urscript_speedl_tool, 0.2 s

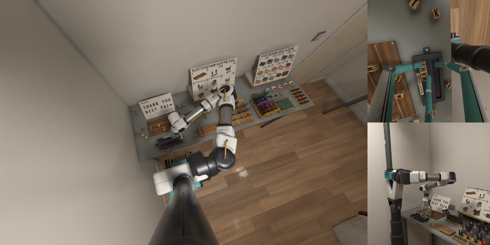R -55 1074 285, 3 99 -16, -34 -14 -93, 39, tips 0 -26 200, 23 13 200, -22 12 199. Base. Camera 1141, 0 93 36, 100 0 0

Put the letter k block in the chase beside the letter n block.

speedl(in_tool([0.244, -0.105, 0.025, -0.13, 0.41, 0.33]), a=5)
rq_move(198)
set_thumb([0.000, 0.000, 0.000])
set_index([0.000, 0.000, 0.000])
set_middle([0.000, 0.000, 0.000])
set_base([0.000, 0.000, 0.00])
